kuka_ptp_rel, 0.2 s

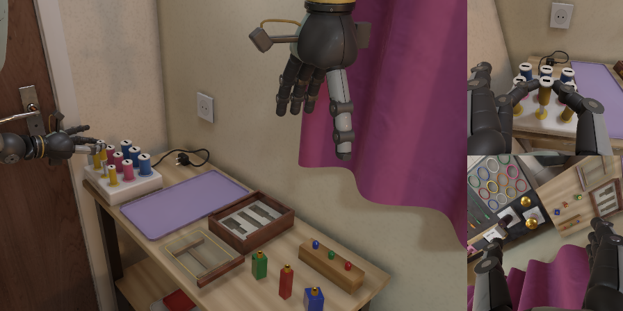R joints 120 22 -118 100 -69 25 76, 529 -110 452, 0 0 -100, 0 100 0, 126, tips 0 -75 145, 23 74 147, 0 74 147, -23 74 147. L joints -57 1 28 99 5 26 118, 187 533 157, 85 45 -27, 46 -89 0, 16, tips 0 19 144, 23 -83 143, 0 -15 146, -23 -88 141. Torso joints 925. Base. Camera 283 -573 673, 24 85 -47, 96 -27 0

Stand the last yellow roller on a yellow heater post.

L: PTP_REL {A1 0.05, A2 0.26, A3 0.02, A4 -0.34, A5 -0.14, A6 0.27, A7 0.07}
L: GRIP(0.9)
